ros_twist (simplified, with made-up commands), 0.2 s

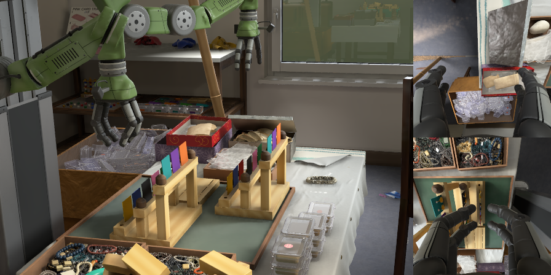R 314 -157 247, 2 -1 -100, -100 -5 -2, 20, tips 18 -18 147, 18 18 147, -18 18 147, -18 -18 147. L 382 668 294, 0 0 -100, 0 -100 0, 126, tips 18 74 147, 18 -74 147, -18 -74 147, -18 74 147. Base. Camera 980 -1340 621, -34 90 -27, 94 35 -3

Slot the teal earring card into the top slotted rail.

right_twist: {linear: {x: -0.124, y: 0.000, z: 0.003}, angular: {x: 0.02, y: 0.03, z: 0.00}}
right_gripper: {position: 0.020}
right_thumb: {thumb_x: 0.000, thumb_y: 0.000, thumb_z: 0.000}
right_index: {index_x: 0.000, index_y: 0.000, index_z: 0.000}
right_middle: {middle_x: 0.000, middle_y: 0.000, middle_z: 0.000}
right_ring: {ring_x: 0.000, ring_y: 0.000, ring_z: 0.000}
left_twist: {linear: {x: -0.002, y: -0.001, z: 0.001}, angular: {x: 0.00, y: 0.00, z: 0.00}}
left_gripper: {position: 0.126}
left_thumb: {thumb_x: 0.000, thumb_y: 0.000, thumb_z: 0.000}
left_index: {index_x: 0.000, index_y: 0.000, index_z: 0.000}
left_middle: {middle_x: 0.000, middle_y: 0.000, middle_z: 0.000}
left_ring: {ring_x: 0.000, ring_y: 0.000, ring_z: 0.000}
cmd_vel: {linear: {x: 0.000, y: 0.000}, angular: {z: 0.00}}
